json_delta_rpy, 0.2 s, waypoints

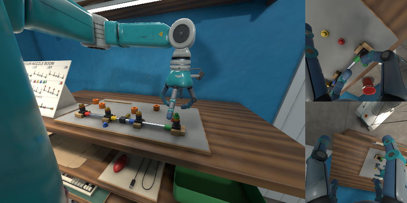R 418 -21 360, 0 0 -100, 0 100 0, 126, tips 0 -73 123, 72 0 123, 0 72 123, -72 0 123. L 424 252 99, 0 1 -100, 39 -92 -1, 29, tips 0 21 111, 96 0 109, 0 -21 111, -94 0 111. Base. Head 47 19. Camera 140 68 235, 64 69 -33, 73 -68 0

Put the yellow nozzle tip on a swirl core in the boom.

{"right": {"position": {"x": 0.4, "y": 0.1, "z": -0.2}}, "left": {"position": {"x": 27.7, "y": 22.9, "z": -0.5}, "thumb": {"thumb_x": 0.0, "thumb_y": -0.1, "thumb_z": 0.0}, "index": {"index_x": 0.2, "index_y": 0.0, "index_z": -0.2}, "middle": {"middle_x": 0.0, "middle_y": -0.3, "middle_z": 0.0}, "ring": {"ring_x": -2.7, "ring_y": 0.0, "ring_z": -2.6}}}
